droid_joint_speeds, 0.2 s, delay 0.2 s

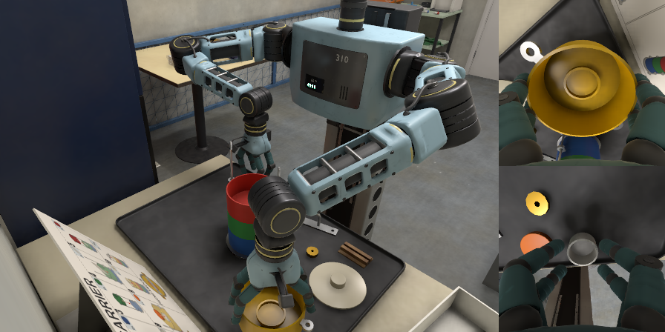R joints 85 41 -105 134 -105 80 10, 298 -95 54, 0 0 -100, -8 -100 0, 40, tips 19 -28 131, 19 28 131, -19 29 131, -19 -28 131. L joints 102 29 -124 60 -67 72 -10, 599 258 89, 0 0 -100, 83 -56 0, 112, tips 19 66 130, 19 -66 130, -19 -66 130, -19 67 130. Torso joints 674. Base. Camera 891 513 629, -57 -61 -55, -73 69 0

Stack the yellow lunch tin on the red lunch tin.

[0.00, 0.00, 0.00, 0.01, 0.00, 0.00, 0.01, 0.63, 0.000, 0.000, 0.000, 0.000, 0.000, 0.000, 0.000, 0.000, 0.000, 0.000, 0.000, 0.000, 0.37, 0.00, 0.14, 0.00, 0.07, 0.44, -0.10, 0.09, 0.000, 0.000, 0.000, 0.000, 0.000, 0.000, 0.000, 0.000, 0.000, 0.000, 0.000, 0.000, 0.000, 0.000, 0.000, 0.00]
